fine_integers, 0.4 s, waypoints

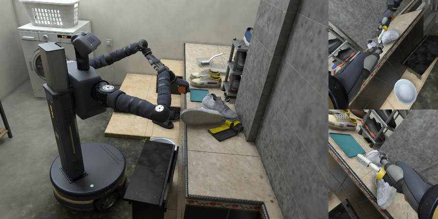R 517 -378 835, 17 -12 -98, 88 -42 21, 0, tips 65 96 78, 21 43 89, 5 38 83, -11 38 78, -29 43 69. L 541 -56 857, -10 -17 -98, -26 96 -14, 30, tips 55 -104 75, 27 -143 97, 4 -153 102, -18 -145 98, -40 -123 85. Base. Camera -525 -1279 1564, 60 61 -53, 74 -67 6
51688,-37807,83490,24927,15709,1285,0,6508,9630,7794,2106,4320,8858,459,3845,8307,-1113,3758,7796,-2872,4271,6880,54079,-5590,85653,3852,-29864,2331,2955,5506,-10370,7456,2652,-14338,9695,439,-15312,10208,-1787,-14514,9755,-3981,-12265,8504,0,0,0

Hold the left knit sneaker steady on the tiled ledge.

51706,-37798,83470,24933,15712,1274,0,6415,9540,8005,2113,4197,8247,463,3833,7591,-1113,3741,7276,-2877,4177,6711,54103,-5599,85631,3851,-29861,2329,2955,5576,-10381,7466,2661,-14306,9725,404,-15227,10266,-1782,-14519,9752,-3980,-12275,8494,1299,-35,-521
